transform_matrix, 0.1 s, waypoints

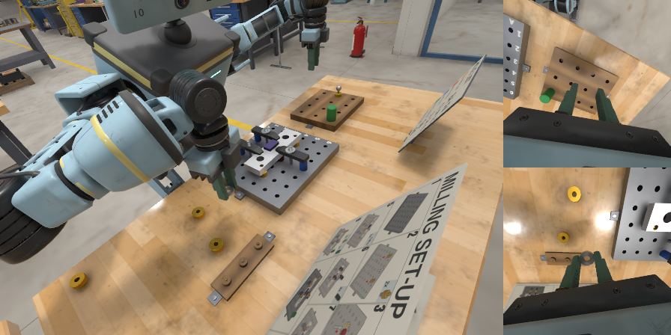R 414 -262 139, 1 0 -100, -7 100 0, 26. L 379 343 168, -1 0 -100, -2 100 0, 34. Base. Camera 691 -524 508, -46 60 -65, 85 50 -15
right matrix: -0.998 -0.067 0.010 0.414 -0.067 0.998 0.001 -0.262 -0.010 0.000 -1.000 0.139; gripper: 0.026
left matrix: -1.000 -0.015 -0.014 0.379 -0.015 1.000 0.001 0.343 0.014 0.002 -1.000 0.168; gripper: 0.034
base: 0.000 0.000 0.000

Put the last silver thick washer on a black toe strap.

right matrix: -0.998 -0.067 0.007 0.360 -0.067 0.998 0.006 -0.129 -0.008 0.006 -1.000 0.138; gripper: 0.016
left matrix: -1.000 -0.016 -0.014 0.379 -0.016 1.000 0.001 0.342 0.014 0.001 -1.000 0.168
